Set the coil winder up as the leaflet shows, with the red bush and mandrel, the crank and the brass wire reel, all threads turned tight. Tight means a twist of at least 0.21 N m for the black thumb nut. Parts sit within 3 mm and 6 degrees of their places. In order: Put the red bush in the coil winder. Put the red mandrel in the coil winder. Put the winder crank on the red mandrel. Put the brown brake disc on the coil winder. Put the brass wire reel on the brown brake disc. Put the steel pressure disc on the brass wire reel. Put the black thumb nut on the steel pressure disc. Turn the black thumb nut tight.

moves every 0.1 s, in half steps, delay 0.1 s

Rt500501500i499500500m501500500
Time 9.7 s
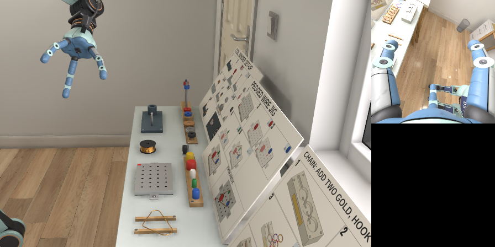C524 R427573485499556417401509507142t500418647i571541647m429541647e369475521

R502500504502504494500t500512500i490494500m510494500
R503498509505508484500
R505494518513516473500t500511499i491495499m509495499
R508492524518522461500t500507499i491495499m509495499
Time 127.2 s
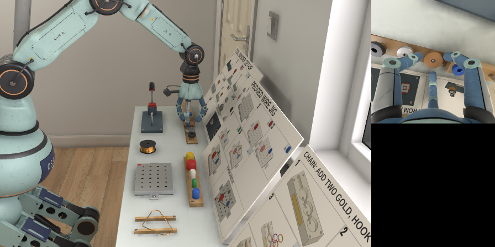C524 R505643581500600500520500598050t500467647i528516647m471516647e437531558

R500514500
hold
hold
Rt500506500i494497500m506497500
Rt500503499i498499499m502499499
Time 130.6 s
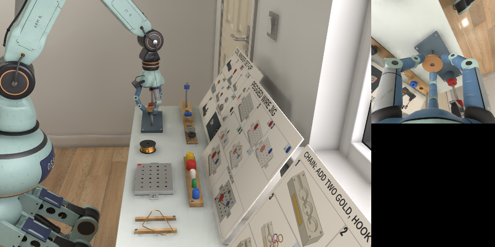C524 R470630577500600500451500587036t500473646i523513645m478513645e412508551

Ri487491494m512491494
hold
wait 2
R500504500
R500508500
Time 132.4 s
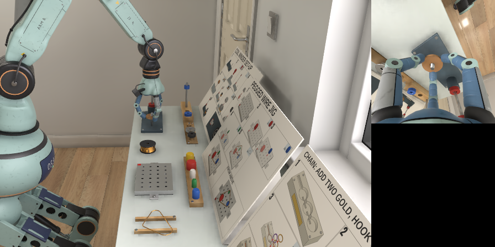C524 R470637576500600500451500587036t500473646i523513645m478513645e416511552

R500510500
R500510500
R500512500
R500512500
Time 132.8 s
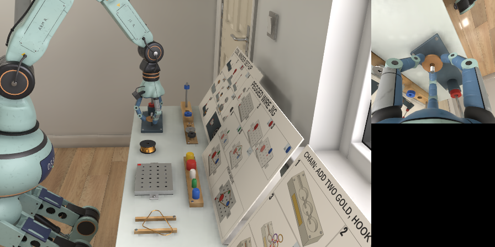C524 R470640576500600500451500587036t500473646i523513645m478512645e417512553

R500512500
R500512500
R500510500
R500510500
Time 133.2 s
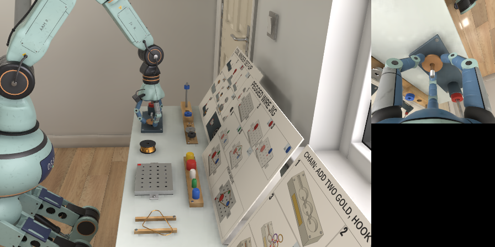C524 R470643576500600500451500587036t500473646i523513645m478512645e419513553

R500510500
R500508500
R500506500
R500506500
R500506500500498500500
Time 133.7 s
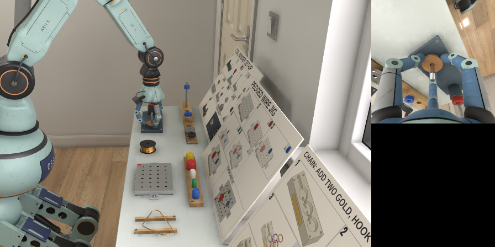C524 R470644576500600500451500587036t500473646i523513645m478512645e420514554

hold
hold
R500500500500500500500
hold
hold
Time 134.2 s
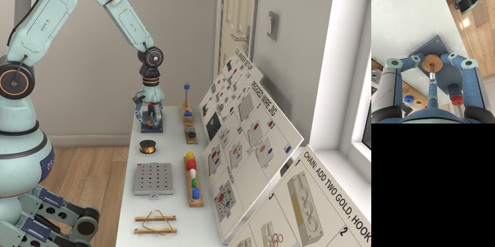C524 R470644576500600500451500587036t500473646i522513645m477512645e420514554

hold
Rt500509497i490493496m510493496
Rt500503499i496497499m504497499
Rt500499500i501500500m499500500
Rt500497500i502501500m497501500
Rt500497500i503502500m497502500
Ri502501500m498501500
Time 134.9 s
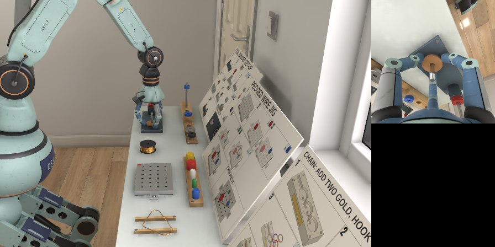C524 R470644576500600500451500587040t500471646i524514646m476513646e420514554

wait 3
Ri501501500
Rm499501500
hold
hold
R500486500t500490500i508505500m491506500
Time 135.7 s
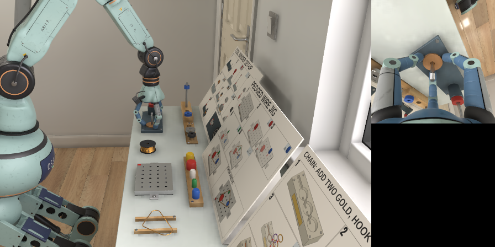C524 R470644576500600500451500587044t500469646i526515645m474514645e420514554

R501468498500502500500t500487501i510506501m491506501
R500448488500504500500t500492501i508505501m492505501
R500436471500504500500
R501442439502504501500t500501500
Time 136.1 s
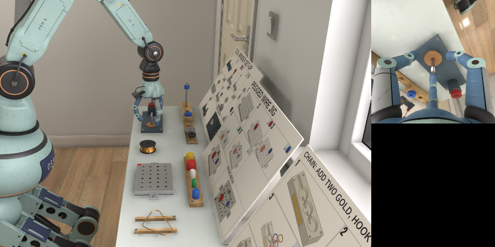C524 R470638576501600500452500588064t500458647i534520646m466519646e416511552

R501458410501506503500
R502476394499506502500
R503484388
R501490391499504502500
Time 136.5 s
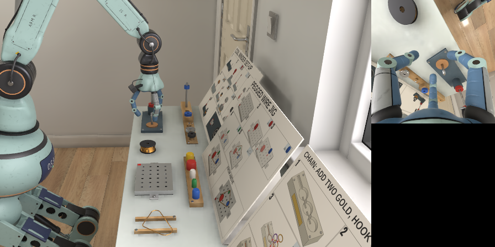C524 R470628558500600501455499589065t500459647i535521647m465520647e408506544

R502496397497506501500
R502516416498506499500
R501534439498504499500
R500538467
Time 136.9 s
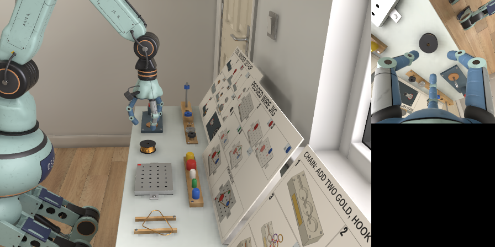C524 R470628537500600501458499591065t500459647i535521647m465520647e407505539

R500532488497502501500
R501520498
R500508500
R500500500500500500500
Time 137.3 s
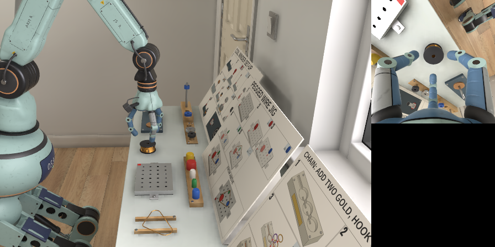C524 R470634532500600500460500592065t500459647i535521647m465520647e412508538

hold
R500500500
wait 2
R499514502
R499526502
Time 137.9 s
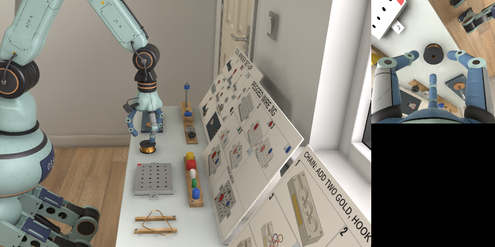C524 R470634532500600500460500592065t500459647i535521647m465520647e412508538

R499534502
R499538502
R500534500
R500526500
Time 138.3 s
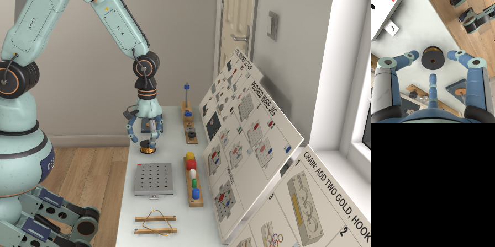C524 R470641533499600500460500592065t500459647i535521647m465520647e417511538

R500512500
R500504500
hold
Rt500512500i490494500m510494500
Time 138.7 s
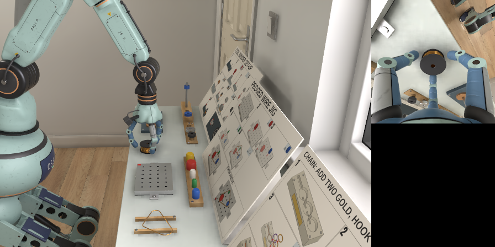C524 R470645533500600500460500592065t500459647i535521647m465520647e419512537

hold
Rt500512500i490494500m510494500
Rt500508500i493495500m507496500
Rt500503498i496497498m504498498
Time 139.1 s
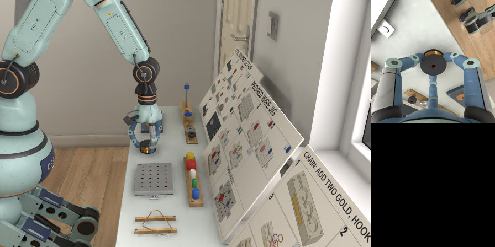C524 R470645533500600500460500592045t500470647i527516647m474515647e419512537

Rt500508496i490494495m510494495
Rt500512494i484491492m515491492
Ri485491493
Rt500511496m514492494
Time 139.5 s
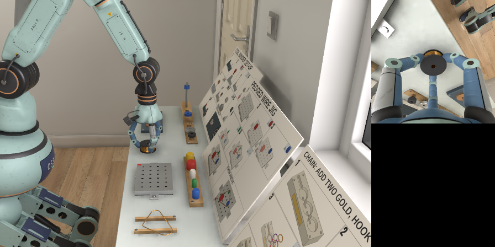C524 R470645533500600500460500592042t500471646i525515646m475514646e419512537

Ri486491494
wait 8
Rm515493494
hold
hold
R500482500
R501464503
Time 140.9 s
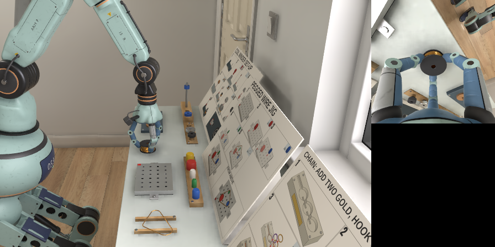C524 R470645533500600500460500592042t500471646i525515646m475514646e419512537

R500446512
R500438526
R501446558500496500500
R500458588500494500500
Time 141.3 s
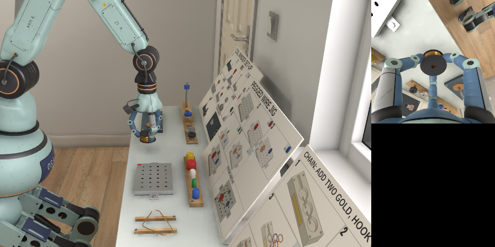C524 R470635535500600500460500592042t500471646i525515646m475514646e412508539

R499468602500494500500
R499470604500494500500
R500470603502494501500
R499472597502494501500
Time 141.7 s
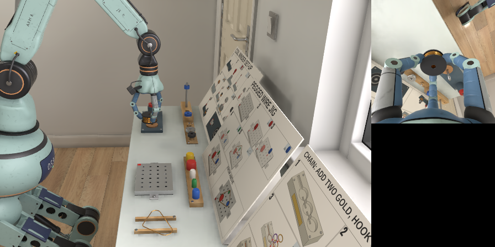C524 R470627556500600499456501590042t500471646i525515646m475514646e407505544

R499484585503496499500
R500498567503496499500
R501512539502496501500
R501522517
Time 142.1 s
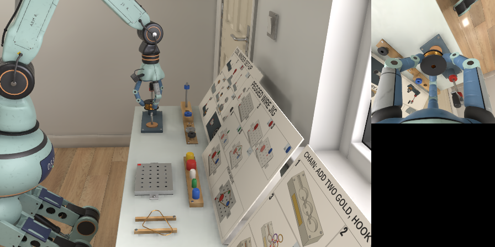C524 R470623574500600499453501588042t500472646i525515646m475514646e408506548

R500518504
hold
hold
hold
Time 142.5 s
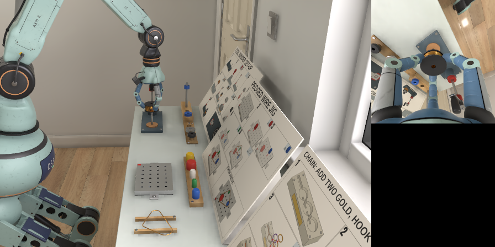C524 R470627576500600500452500588042t500471646i525515646m475514646e410507550

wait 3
R500502500
R501506498502498501500
R501510498
R500510500
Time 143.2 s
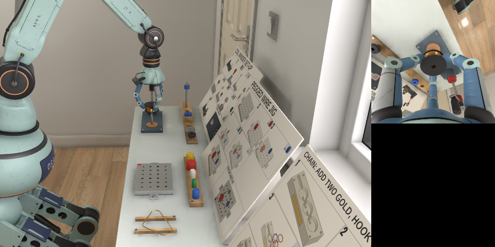C524 R470627576500600501451499587042t500472646i525515646m475514646e411508550

R498510499
R500510500
R500510500
R500510500
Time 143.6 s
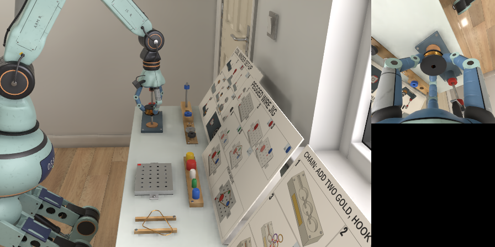C524 R470630576500600501451499587042t500471646i525515646m475514646e412509550

R500512500
R500512500
R500510500
R500510500
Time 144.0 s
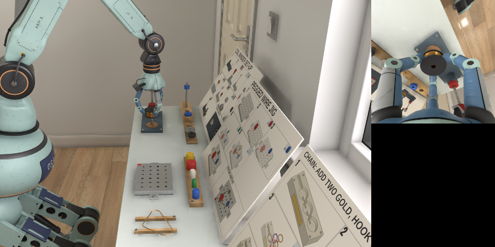C524 R471632576499600501451499587042t500472646i525515646m475514646e413510551

R498512499
R500498500
hold
hold
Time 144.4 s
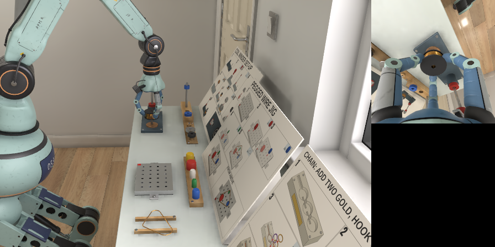C524 R471633576499600501451499587042t500472646i525515646m475514646e414510551

hold
R500500500
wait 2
R500502500500502500500
R500508500
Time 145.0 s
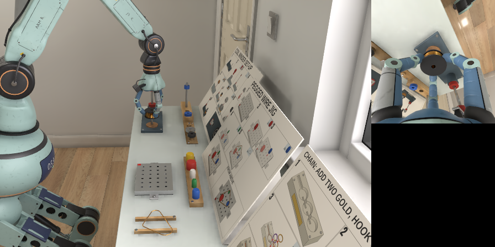C524 R471633576500600501451499587042t500472646i526515646m475515645e414510551

R498512499
R498510499
R500510500
R500510500
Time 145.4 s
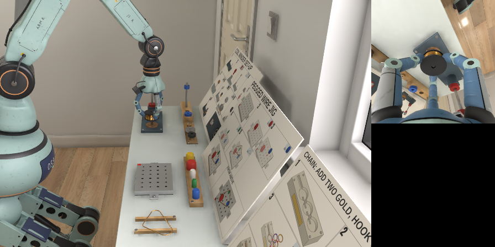C524 R470635576499600501452499588042t500472646i525515646m475515645e415510551

R500512500
R500510500
R500510500
R500510500
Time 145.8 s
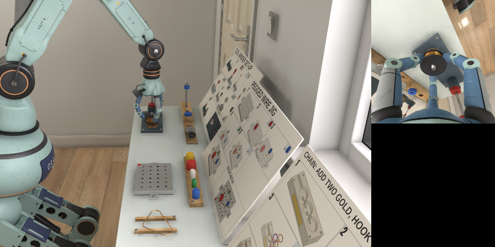C524 R470638576499600501452499588042t500472646i526515646m475515645e416511552

R500510500
R500508500
R500506500
R500504500
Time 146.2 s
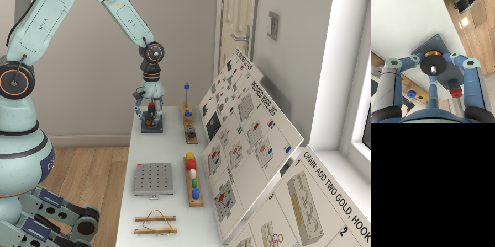C524 R470640576500600501452499588042t500472646i526515646m475515645e418512553

R500506500
R500506500
hold
hold
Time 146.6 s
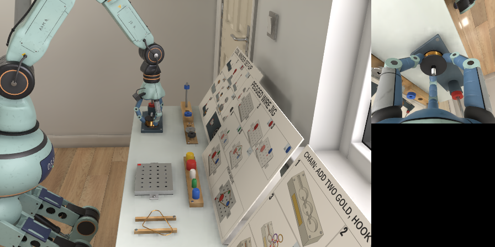C524 R470641576499600501452499588042t500472646i525515646m475515645e418513553

R500500500
hold
R500500500
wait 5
Rt500508498i489493496m511495497
Rt500503499i496498499m504498499
Rt500499500i501501500m499500500
Rt500497500i503502500m497501500
Rt500495500i504502500m496502500
Rt500493500i506503500m494504500
hold
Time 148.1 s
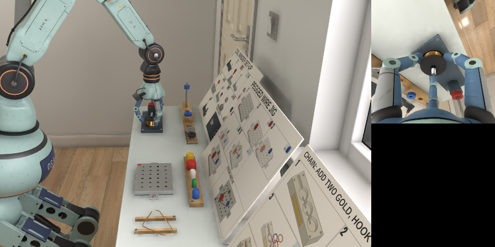C524 R470641576500600501452499588050t500467646i529517646m472516646e418513553

hold
hold
Ri500500501m499500501
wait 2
R500482500
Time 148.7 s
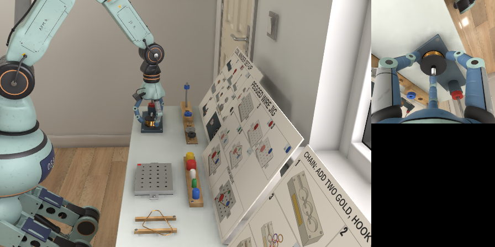C524 R470641576500600501452499588060t500463646i533519647m467519647e418513553

R503464499
R518446495
R541440488499498502500t500504501i495497500m505497500
R575456480499496502500
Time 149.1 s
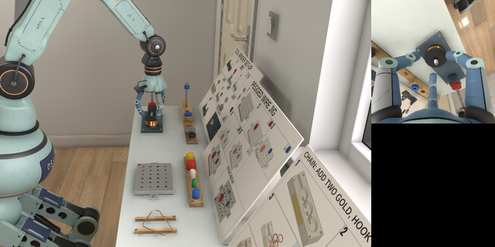C524 R473632575500600501452499587059t500463646i533519647m467519647e415510551

R603478474500494500500i495497500m505497500
R614492471500494500500i498499499m502499499
R611496469500494500500t500506499i493496498m507496498
R590514475498494499500t500501500i499499500m501500500
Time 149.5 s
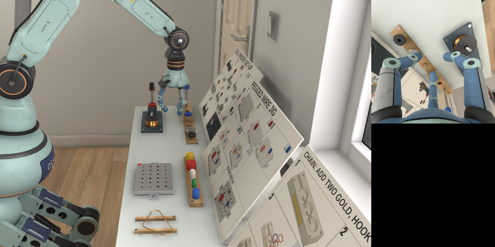C524 R494627570499600501448499585048t500467647i527516646m472516646e423516550

R567534481t500504499i495497499m505497499
R537540491499496497500t500500501i502501501m499501501
R514534497t500501500
R500520500t500499500
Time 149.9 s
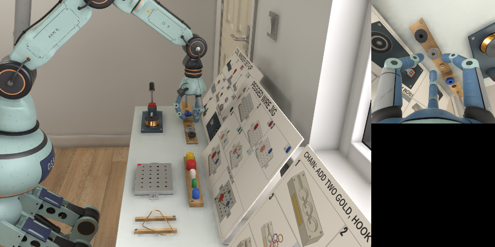C524 R507633566499600500445499583041t500470647i524514646m475514646e434526550

R499508502
hold
hold
hold
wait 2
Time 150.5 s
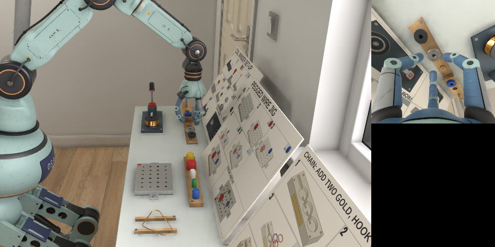C524 R507635566500600500445500583044t500469646i526515647m474515647e435527551

R498512499
R498524499
R497534501
R497536501
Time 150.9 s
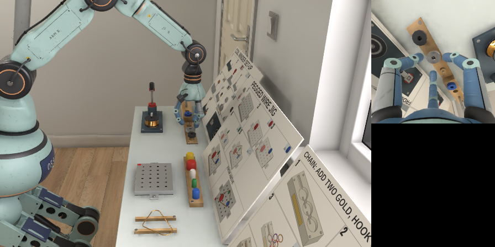C524 R506639566500600500445500583044t500469646i526515647m474515647e436527551

R498532499
R500522500
R500512500
hold
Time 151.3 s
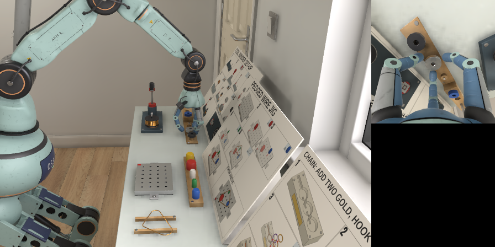C524 R506645566499600500445500583044t500469646i526515647m474515647e438530551

hold
Rt500506500i495497500m505497500
Rt500512500i489494500m510494500
Rt500512500i489494500m511494500
Rt500501500i498499499m502498499
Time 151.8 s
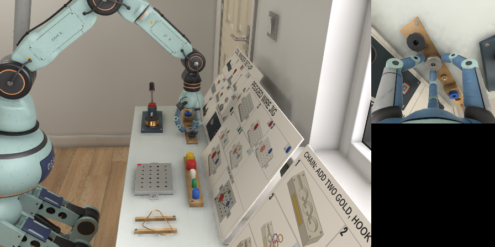C524 R506645566500600500445500583035t500474647i522513647m478513647e438530551

Rt500503497i494496496m506496496
Rt500508495i488493493m512493493
Rt500512494i485492492m515492492
hold
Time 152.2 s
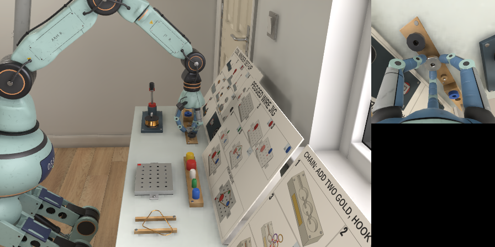C524 R506645566500600500445500583030t500477646i520511646m480511646e438530551

Rt500510496
hold
Ri487492494
hold
hold
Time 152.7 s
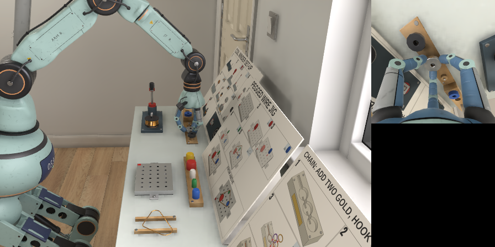C524 R506645566500600500445500583029t500477646i520511646m481511646e438530551

hold
R500482500
R496462502t500511496i485493493m514492493
R477448506
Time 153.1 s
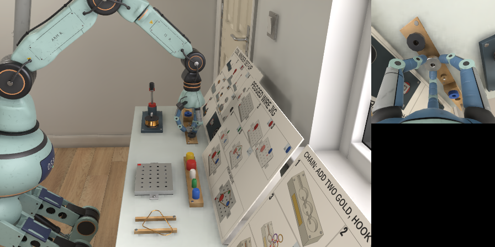C524 R506644566500600500445500583029t500477646i520511646m481511646e438530551

R454446513
R428452520
R407460526500498500500
R398464529
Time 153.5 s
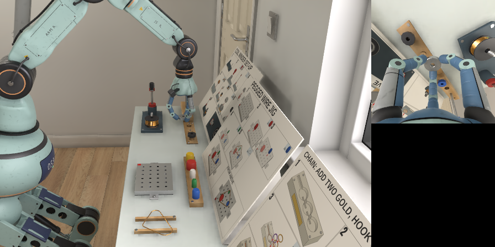C524 R497633569500600500445500583029t500477646i520511646m481511646e428520551

R401468529
R410478525
R428492520499500502500
R457510511
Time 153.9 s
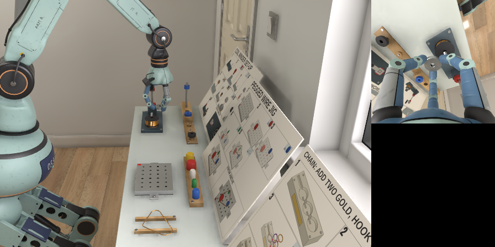C524 R476626575501600500444500583029t500477646i519511646m481511646e413509550

R484522506
R496518502
R500506500t500511495i486491493m514491493
hold
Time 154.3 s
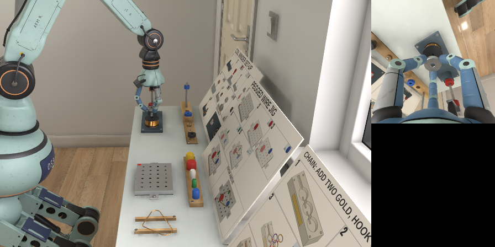C524 R470629577500600500444501583029t500477646i519511646m481511646e411508551

R500500500
hold
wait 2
R500502500
R501508498
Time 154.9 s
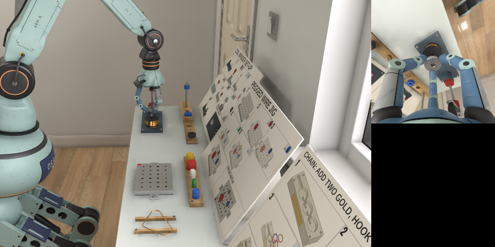C524 R470629577500600500444500583029t500477646i520511646m481511646e411508551

R501510498
R499510497
R498512499
R500512500
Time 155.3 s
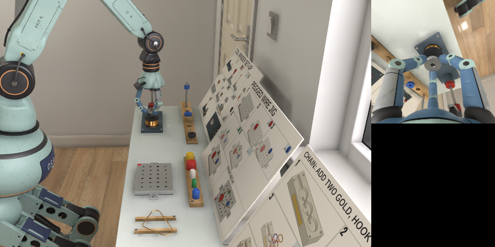C524 R470632576500600500444500583029t500477646i520511646m481511646e412509551

R502510501
R500510500
R500512500
R500512500
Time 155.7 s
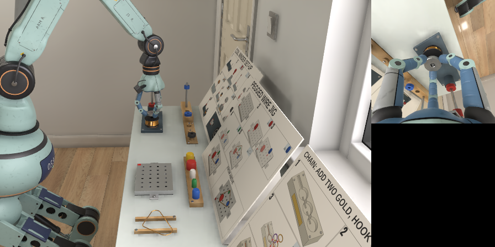C524 R470634576500600500444500583029t500477646i520511646m481511646e414510552

R500508500
R500506500
R500506500
R500506500
